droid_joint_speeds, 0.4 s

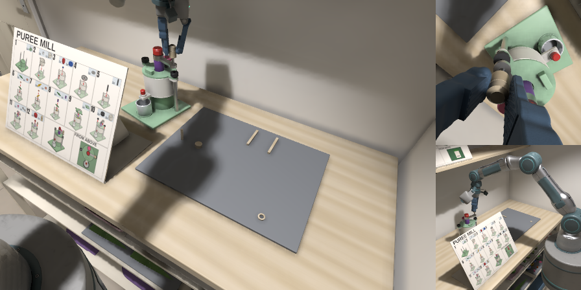R joints -15 37 78 4 58 -22, 671 189 232, 10 9 -99, -57 82 2, 20. Torso joints 234. Base. Camera 113 -322 546, 64 36 -68, 54 -84 6

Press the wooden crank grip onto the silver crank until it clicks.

[0.01, 0.02, -0.01, 0.02, 0.00, 0.01, 0.88, 0.000, 0.000, 0.000, 0.000]
